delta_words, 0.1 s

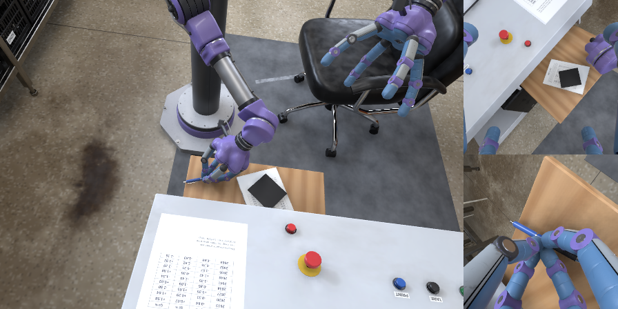R 2 966 446, -55 80 -24, 80 42 -42, 0, tips 0 -8 179, 16 -1 178, 0 10 179, -12 1 180. L 355 532 486, -46 67 -59, -89 -30 35, 195, tips 0 110 179, 110 0 179, 0 -110 179, -110 0 179. Camera 999, 7 87 48, 100 -8 0

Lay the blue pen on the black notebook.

R right 1 up 13 tipaway 0t500508496i490501495m500488493r513499493
